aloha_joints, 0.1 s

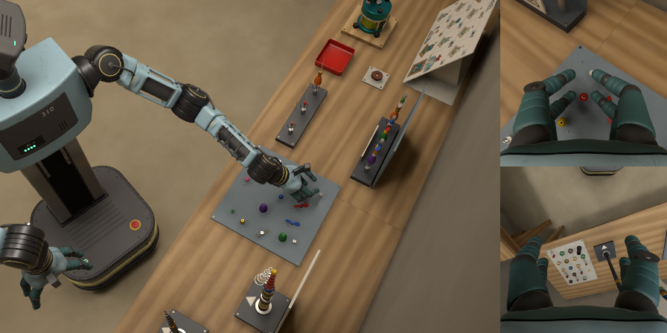R joints 129 33 -110 81 -59 98 134, 499 -172 1132, 0 0 -100, 0 100 0, 112, tips 19 -66 131, 19 66 131, -19 66 131, -19 -66 131. L joints 38 38 -24 62 3 -67 153, 627 549 830, 41 60 -69, 82 -57 0, 22, tips 19 19 131, 19 -19 131, -19 -19 131, -19 19 131. Torso joints 659. Base. Camera 966 -86 2239, -32 34 -88, 66 75 5
[0.671, 0.661, -0.413, 1.087, 0.056, -1.174, 2.667, 0.19, 0.019, 0.019, 0.131, 0.019, -0.019, 0.131, -0.019, -0.019, 0.131, -0.019, 0.019, 0.131, 2.260, 0.577, -1.924, 1.409, -1.023, 1.714, 2.339, 1.00, 0.019, -0.066, 0.131, 0.019, 0.066, 0.131, -0.019, 0.066, 0.131, -0.019, -0.066, 0.131, 0.659, 0.000, 0.000, 0.000]

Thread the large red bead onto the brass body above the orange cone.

[0.669, 0.646, -0.418, 1.054, 0.042, -1.145, 2.679, 0.19, 0.019, 0.019, 0.131, 0.019, -0.019, 0.131, -0.019, -0.019, 0.131, -0.019, 0.019, 0.131, 2.260, 0.577, -1.924, 1.409, -1.023, 1.714, 2.339, 1.00, 0.019, -0.066, 0.131, 0.019, 0.066, 0.131, -0.019, 0.066, 0.131, -0.019, -0.066, 0.131, 0.659, 0.000, 0.000, 0.000]
